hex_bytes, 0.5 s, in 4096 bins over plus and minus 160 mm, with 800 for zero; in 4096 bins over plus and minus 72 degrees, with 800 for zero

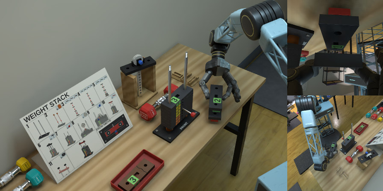R 282 1088 1230, -13 55 -83, 99 -1 -16, 47, tips 0 -37 175, 30 97 175, 0 34 177, -30 95 176. Camera 1186, -3 66 75, 100 4 0

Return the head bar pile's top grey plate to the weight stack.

5047F1748893801862C8C8008008008007EA802800800800800800800
